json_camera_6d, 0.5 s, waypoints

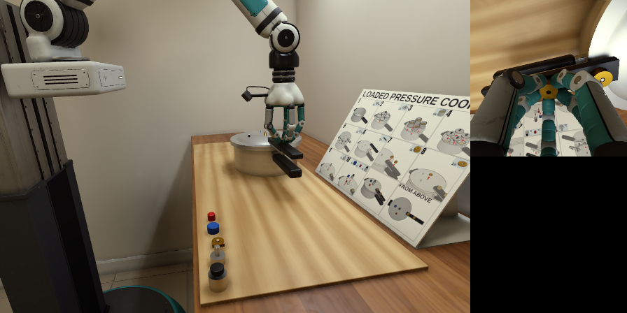R 134 -53 742, 4 96 29, 85 -19 49, 20, tips 0 -18 146, 17 -5 147, 10 15 146, -10 14 147, -17 -5 146. Base. Camera 328, -4 -95 -30
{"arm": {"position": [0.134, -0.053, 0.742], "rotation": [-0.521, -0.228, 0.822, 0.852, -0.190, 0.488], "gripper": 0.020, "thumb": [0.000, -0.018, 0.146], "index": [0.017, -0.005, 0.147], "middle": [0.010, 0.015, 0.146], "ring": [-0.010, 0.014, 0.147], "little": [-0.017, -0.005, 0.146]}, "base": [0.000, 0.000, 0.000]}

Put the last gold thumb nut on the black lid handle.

{"arm": {"position": [0.134, -0.052, 0.742], "rotation": [0.481, -0.279, 0.831, 0.876, 0.106, -0.471], "gripper": 0.005, "thumb": [0.000, -0.009, 0.142], "index": [0.004, -0.002, 0.140], "middle": [0.002, 0.006, 0.140], "ring": [-0.003, 0.004, 0.140], "little": [-0.005, -0.004, 0.140]}, "base": [0.000, 0.000, 0.000]}
